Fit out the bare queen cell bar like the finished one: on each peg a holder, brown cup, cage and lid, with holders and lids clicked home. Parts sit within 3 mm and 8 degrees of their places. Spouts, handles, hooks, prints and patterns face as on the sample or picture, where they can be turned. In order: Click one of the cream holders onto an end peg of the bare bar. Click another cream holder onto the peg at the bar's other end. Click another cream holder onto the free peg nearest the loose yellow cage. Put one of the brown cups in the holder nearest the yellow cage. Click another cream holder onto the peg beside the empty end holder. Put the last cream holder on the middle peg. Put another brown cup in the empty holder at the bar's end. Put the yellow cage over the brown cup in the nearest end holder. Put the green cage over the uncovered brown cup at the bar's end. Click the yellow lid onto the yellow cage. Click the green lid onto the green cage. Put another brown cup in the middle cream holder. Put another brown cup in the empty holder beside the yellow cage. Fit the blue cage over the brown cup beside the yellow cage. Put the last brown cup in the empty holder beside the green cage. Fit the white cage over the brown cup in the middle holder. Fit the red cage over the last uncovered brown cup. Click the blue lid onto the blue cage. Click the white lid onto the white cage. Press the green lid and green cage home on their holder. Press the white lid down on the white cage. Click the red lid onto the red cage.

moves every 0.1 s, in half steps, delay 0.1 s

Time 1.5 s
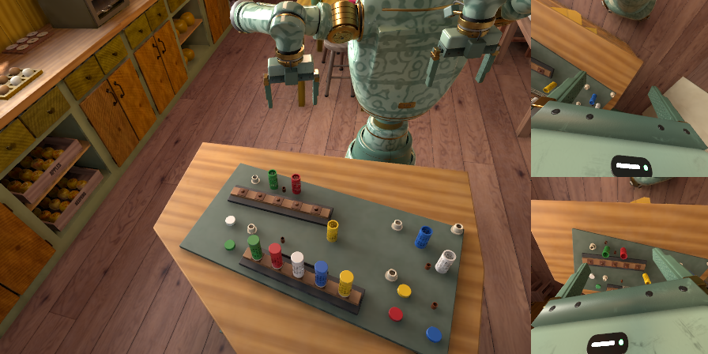C548 R507633439499600500600501499110e478596503 L609624433500600501600500499110e678571453

hold
B501497498
B505490491
R498500501 L498500501 B511479482
B515469474
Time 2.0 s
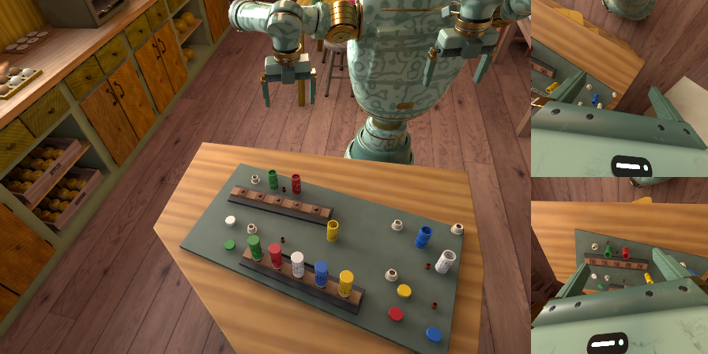C548 R503633440499600499600501497110e476596504 L605624432500600501600500497110e675571452

B519460467
B521454462
L498498501 B523451459
B523450457
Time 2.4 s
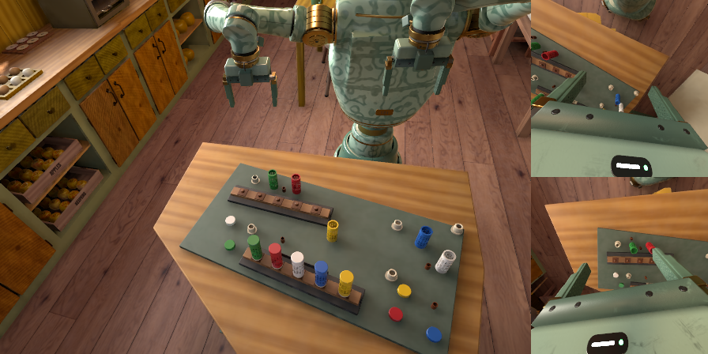C548 R471633445499600500599501486110e451596512 L572624425500600501599500485110e643571436

B523451458
B521455462
B519461467
B515469474
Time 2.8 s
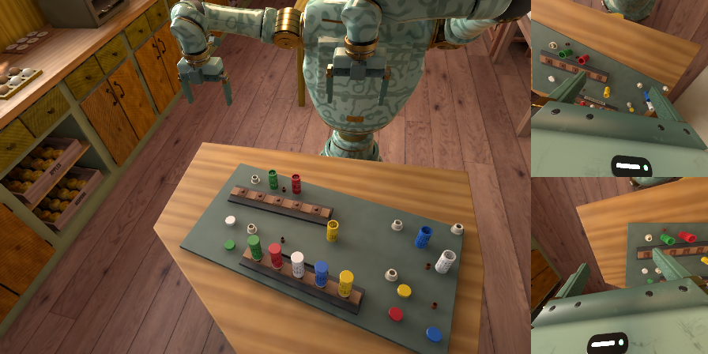C548 R441634453499600500597501474110e430596522 L539624422501600501597499474110e611571425

B510479483
B505490491
hold
R507496501
